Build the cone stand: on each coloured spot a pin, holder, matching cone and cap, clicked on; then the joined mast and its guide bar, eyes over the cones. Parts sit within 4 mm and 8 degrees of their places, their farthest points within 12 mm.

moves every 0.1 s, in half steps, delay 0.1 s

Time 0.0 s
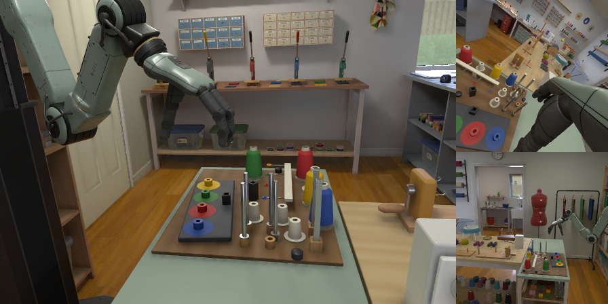C518 R482541411500600500595500469115t519487648i527625649m505626650r484626645e401542453

hold
Rm500498500
Ri497500500m500477498r500488501
Ri495500500m501448482r500451492
Ri493500499m502435455r502430465
Rm502452449r503439437
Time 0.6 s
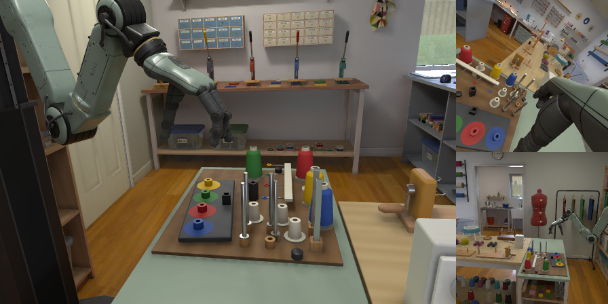C518 R482541411500600500595500470099t519487648i524624649m506587641r483593644e401542453

Rm502479463r504471444
Rm501495485
Rm501498492r500500491
Ri499500500m500500494
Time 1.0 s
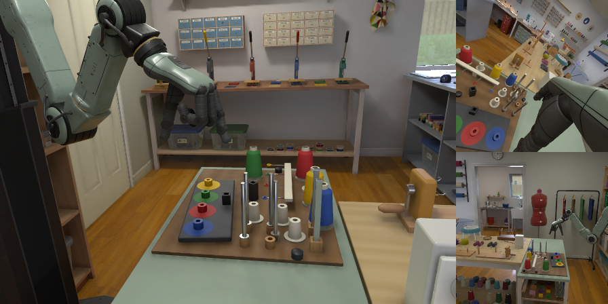C518 R482541411500600500595500469081t520487647i520621650m508553595r487549581e400542453

R509504499t500503501i500497500
R522508497499498498500t500507501i500494500
R543516492t500510501i500491500
R564524487499496496500t500511501i500491500
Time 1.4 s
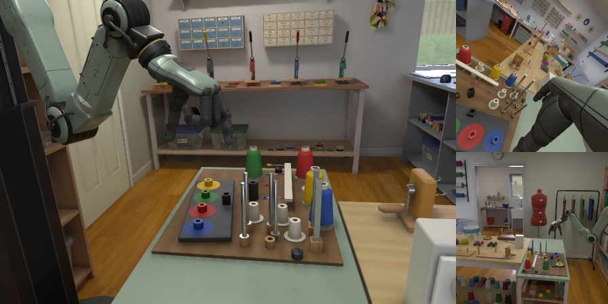C518 R486543411501600500595499470073t520492649i520615650m508553589r487548580e401541453

R579528484499496496500t500510500i500490500
R586532484498494494500t500511500i500489498
R591534484497494492500t500510500i500489492
R591534484497496492500t500508497i501490486
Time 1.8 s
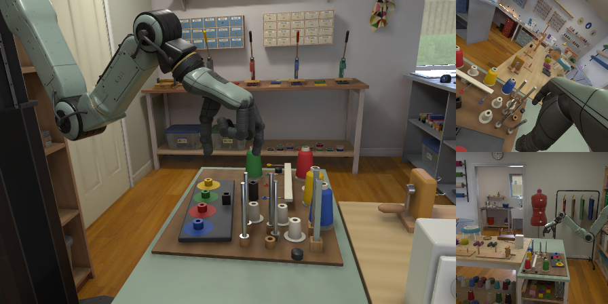C518 R503549408503600499597497474053t520505649i520601649m508553589r487548580e408538451

R580530486498496494500t500509491i502491483
R569526487498496494500t501510485i502491488
R549524490t502510483i502491494
R525524495t502509488i502490499
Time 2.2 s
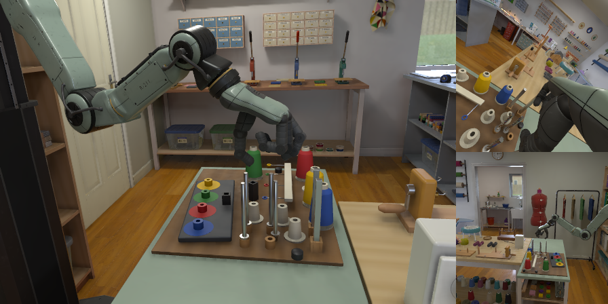C518 R520556405506600499597494477033t521518638i522588631m508553589r487548580e417533448

R509520499498500497500t501509494i501490500
R503510501t500510498i500495500
R500504500i500496500
Rt500505500
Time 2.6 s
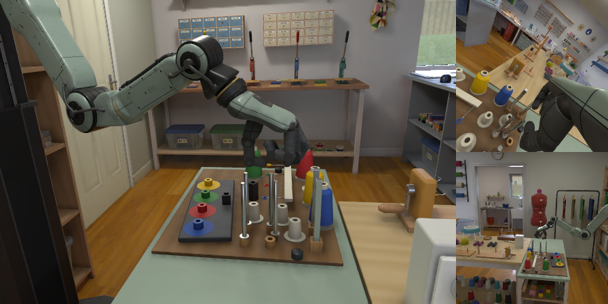C518 R522559405507600498597492477017t522530629i523579631m508553589r487548580e417533448

R500502500
Rt500501500
R500500500t500503500i500499500
Rt500503500
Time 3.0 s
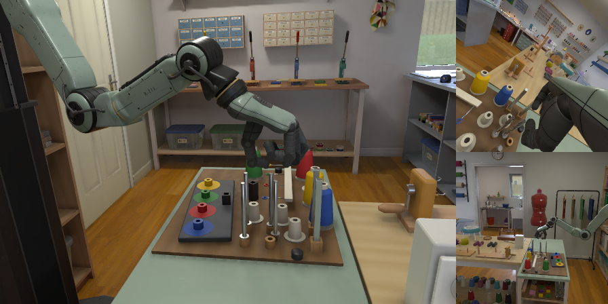C518 R522560405508600498597492477012t522533629i523577631m508553589r487548580e417533448

Rt500501499i500497499r500500499
R498508501i500499500
R497520502t500500499i500498499
R497532502500498500500t500501500i500501500
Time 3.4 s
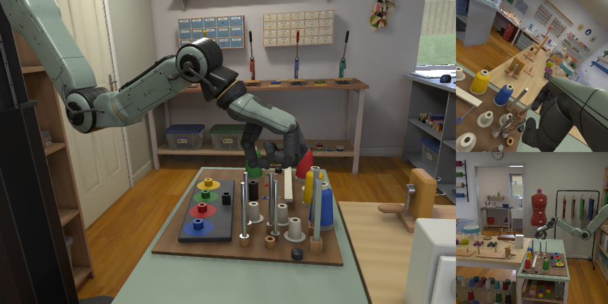C518 R522561405508600498597492477010t522535628i524575631m508553589r487548579e417533448

R498540501
R500542500
R500538500
R500528500
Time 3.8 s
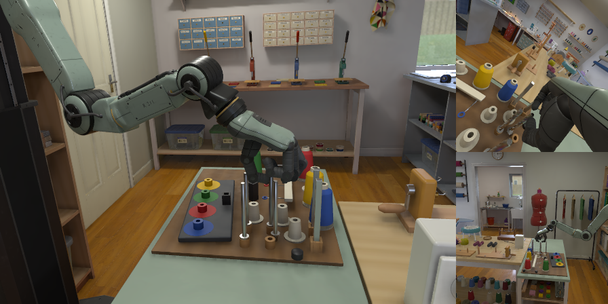C518 R522568405508600498597492478009t522536628i524576630m508553589r487548579e415535449

R500516500
R500506500
hold
hold
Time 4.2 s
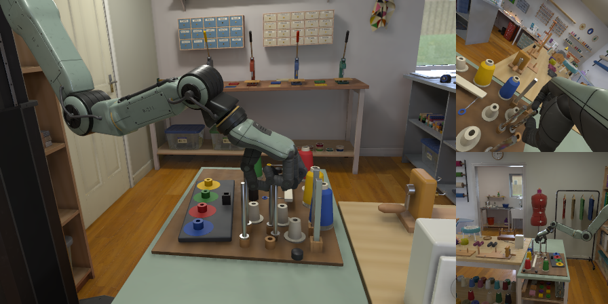C518 R522573405508600498597492478009t522536628i524576630m508553589r487548579e414535450

Rt500502500i500498500
Rt500505500i500495500
hold
Ri500495500
Ri501495500
Ri501495500
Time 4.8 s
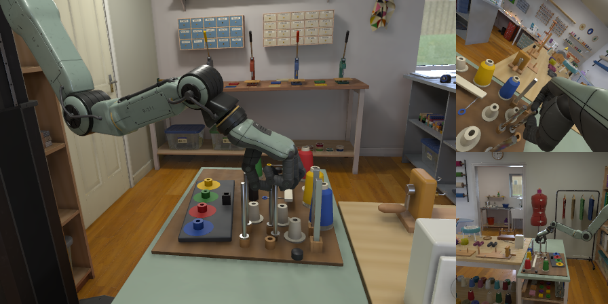C518 R522573405508600498597492478002t522541628i524571631m508553589r487548579e414535450

Rt500502500i501495500
Rt500504500i500495500
Rt500501499i500499499
Rt501503498i501497497m500500497r500500498
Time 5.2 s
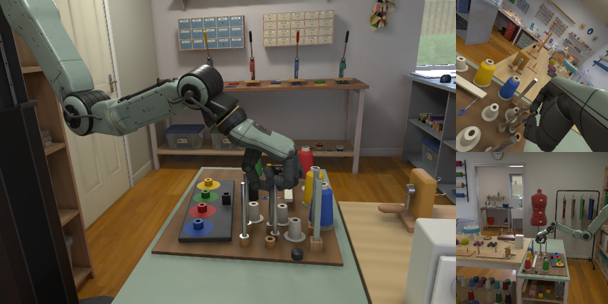C518 R522572405508600498597492478000t522541629i525567631m508553589r487548579e414535450

Rt501505497i501495496m500500496r500500496
hold
Rt501506498i501494498m500500496r500500496
Rm500500496r500500497
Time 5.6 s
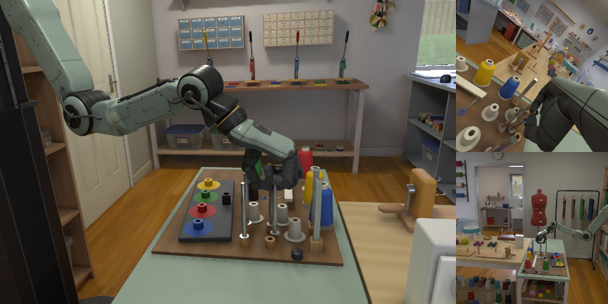C518 R522573405508600498597492478000t522542628i525566630m508553586r487549576e414535450

Rr500500497
Rt501506498i501494497m500500496r500501497
hold
R500496500t501508497i501492496m500500496r500501497
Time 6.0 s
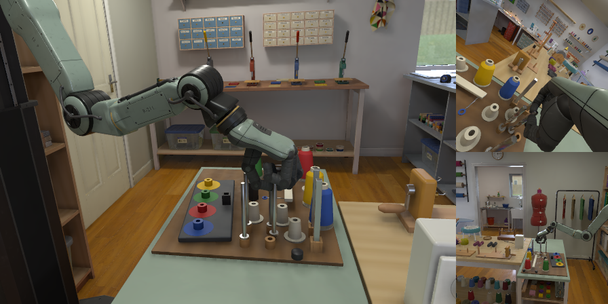C518 R522573405508600498597492478000t522542628i525566631m508553581r487549572e414535450

R500482500t501512495i501489494m500500497r500501497
R500462500t501512494i502489493m500501497
R500434500t502513494i503488493r499501498
R500414500r499502499
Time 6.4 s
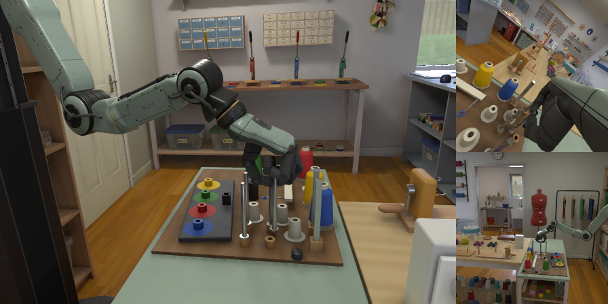C518 R522568405508600498597492478000t522543628i525566631m508553577r487550569e415535450

R500402500t501511495i500489494m500500499
R500396500t502512494i497488493
R498396501
R496398508
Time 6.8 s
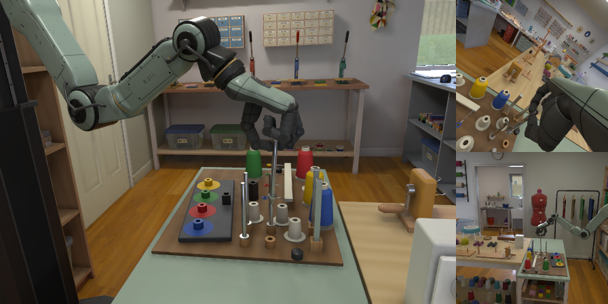C518 R522548405508600498597492478000t521543629i526566631m508554576r486552568e420531447

R486406526503498501500
R474424547503496501500
R463464569501494502500
R457504585501494502500
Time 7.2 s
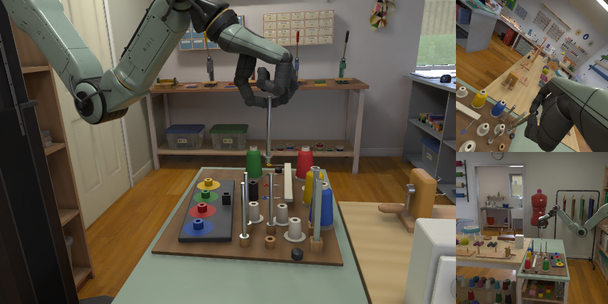C518 R519528410509600499597491479000t521543629i526566632m508554576r486552568e425527445

R455532589501494502500
R457544585501494502500
R456550584501494502500
R456550584501494502500
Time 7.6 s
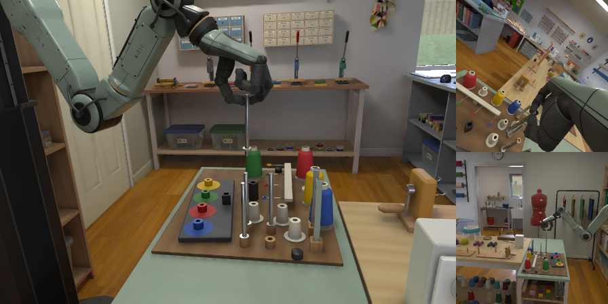C518 R509532428508600499598491483000t521543629i526566632m508554576r486552568e416536455

R456550584501492502500t504512494
R457548583501492502500
R457548583501494502500
R457548583500494500500
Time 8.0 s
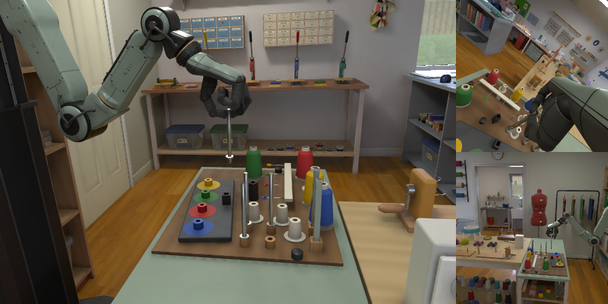C518 R499543446508600499599492488000t522543629i526566632m508554576r486552568e401544466

R456548581500494500500
R456546581503494501500
R461542573503494501500
R469538560
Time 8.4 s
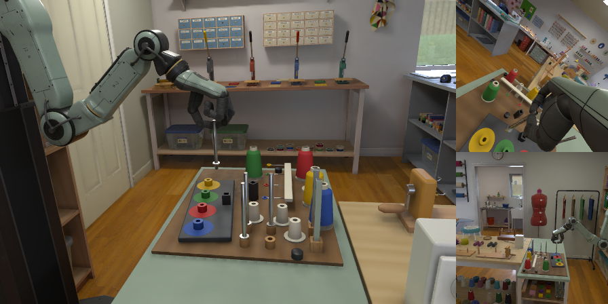C518 R489553464508600499599492492000t523543629i526566631m508554576r486552568e384548473

R480534538500498500500
R489528520500498500500
R496518508
R499510503
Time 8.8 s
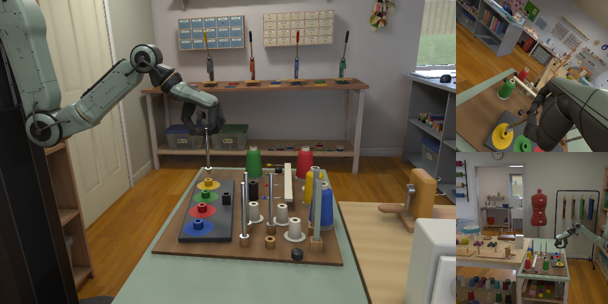C518 R483561473508600499600492494000t523543629i526566631m508554576r486552568e374549475

hold
hold
hold
hold
hold
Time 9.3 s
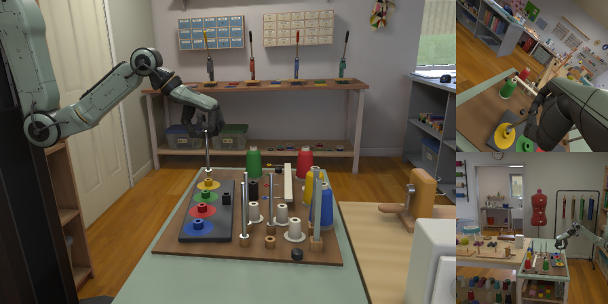C518 R483562474508600500600492495000t523543629i526566631m508554576r486552568e373549475

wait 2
R498500501496500501500
R497500502492500498500
R496502505488500496500
R496502505486500497500
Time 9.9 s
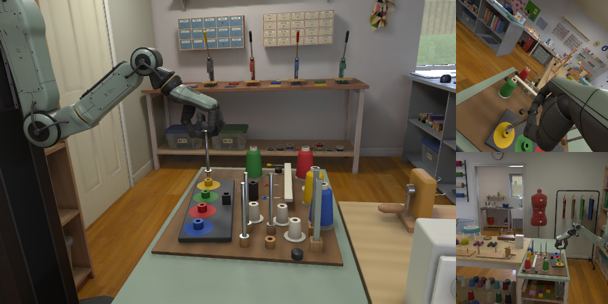C518 R483562474508600497599491495000t523543629i526566631m508554576r486552568e373549475

R499504503
R500508500
R500512500
R500514500
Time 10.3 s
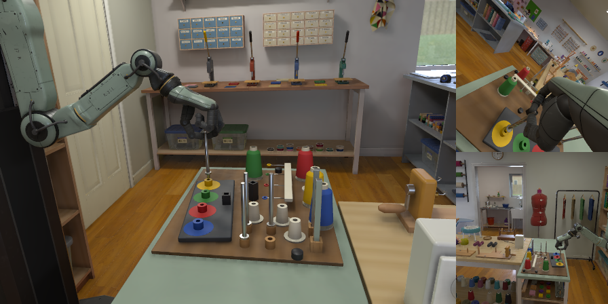C518 R483563474510599490599490495000t523543629i526566631m508554576r486552568e371549475

R500512500
R497508499
R500506500
hold
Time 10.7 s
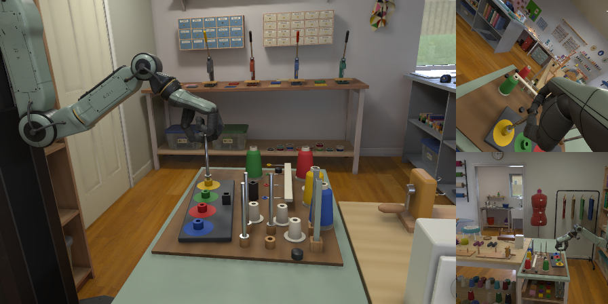C518 R483565474510599491599490495000t523543629i526566631m508554576r486552568e369549475

hold
hold
Rt501509496i501490494
Rt500503499i500496498
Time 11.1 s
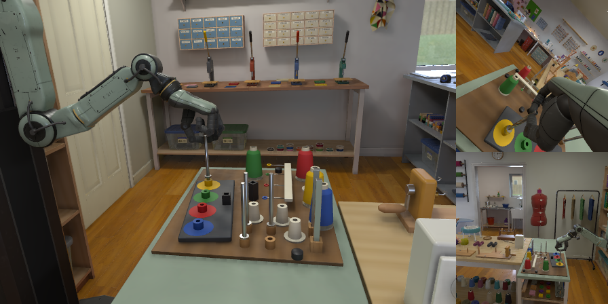C518 R483566474510599491599490495000t523543629i525566631m508554576r486552568e370549475

Rt500499500i501500500
Ri501501500
Rt501499500
Ri500501500
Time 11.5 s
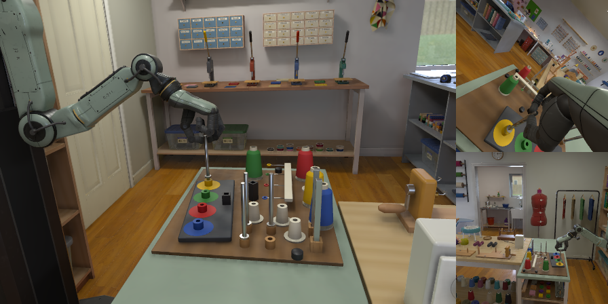C518 R483566474510599491599490495000t523541629i526567631m508554576r486552568e369549475

Rt500497500i499503500
Rt500493500i499509499m500499504r500498503
Rt500489501i498513499m500499507r501497507
Rt500490501i498512499m500500507r501497508
Rm500500507r500498508
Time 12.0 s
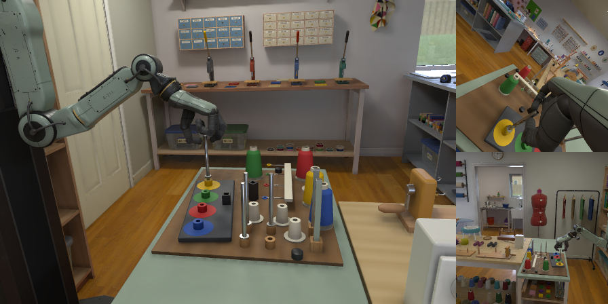C518 R483566474510599491599490495013t523533629i524578631m508553581r486550572e369549475

Rt499498499m500500507
R499502498t500501499r500500503
R496516498502498496500t500501499m500500504
R495532496505498494500t500501500r500500501
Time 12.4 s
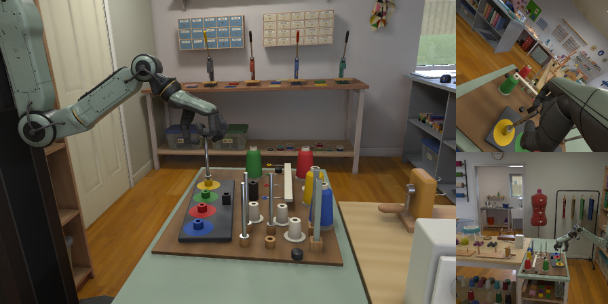C518 R483567474510599491599489496018t522530629i523582630m508553588r486548579e369549475

R493546493509498492500r500500501
R492554491510500490500
R493552493510500493500
R497544495507500495500
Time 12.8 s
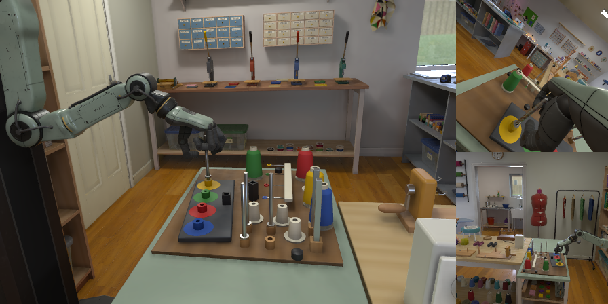C518 R481577473515599498599484495018t522530629i523582630m508553590r487548580e361548476

R499536498
R502530499
R499532498
R497534499
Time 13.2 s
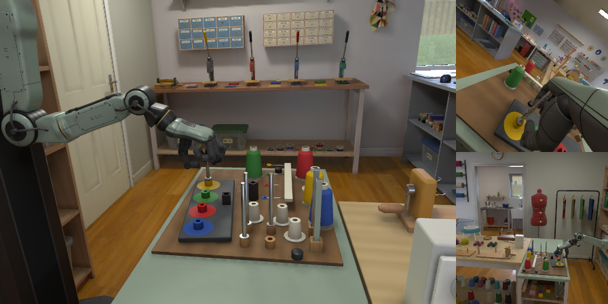C518 R482583473517599500598483495018t522530629i523582630m508553590r487548580e358548477

R496532501
R496536501
hold
hold
R496536501
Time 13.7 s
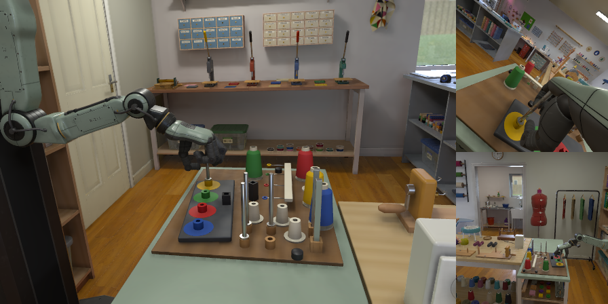C518 R482584473519598500598481495018t522530629i523582630m508553590r487548580e357548477

hold
R496534501
R496520501
R498502497498498504500
R510476483498496504500
R524454464498494504500
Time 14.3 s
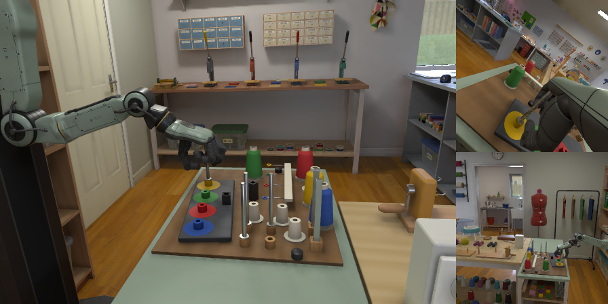C518 R482584472518598500598482496018t522530629i523582630m508553590r487548580e357548477

R539452440499490503500
R549464423499488503500
R555470414499486503500
R555470414499486506500
